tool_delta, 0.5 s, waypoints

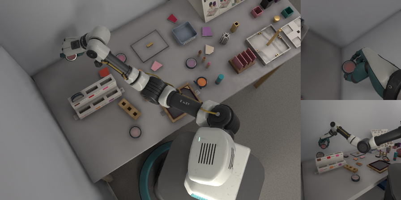R -317 1346 603, -26 95 17, -95 -22 -23, 32, tips 16 15 124, 15 79 125, 6 45 63, -10 43 56, -22 41 51. Base. Camera 1485, 2 96 28, 100 -3 0

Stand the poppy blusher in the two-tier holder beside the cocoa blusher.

R496517471501473465485t501515498i502486498m500500500r500500500l500500500 B500500500
